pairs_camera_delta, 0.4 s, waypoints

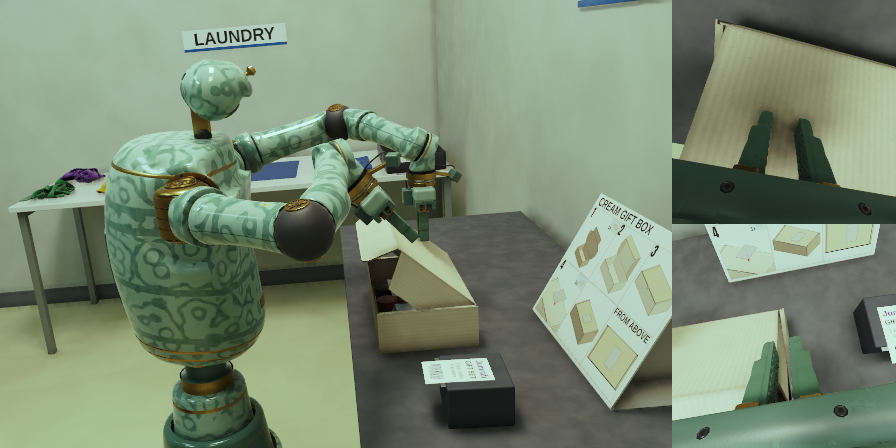R 146 20 1283, 73 66 19, 5 23 -97, 13. L 207 24 1554, 7 96 27, 2 27 -96, 24. Base. Camera 638, -8 -96 -27

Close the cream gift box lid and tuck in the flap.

R: position x=-28 y=-20 z=+69 rotation rx=+2.2 ry=+0.7 rz=+3.9 | L: position x=+0 y=+1 z=+0 rotation rx=-0.1 ry=+0.0 rz=+0.0 | base forward=+0 left=+0 turn_left=+0.0
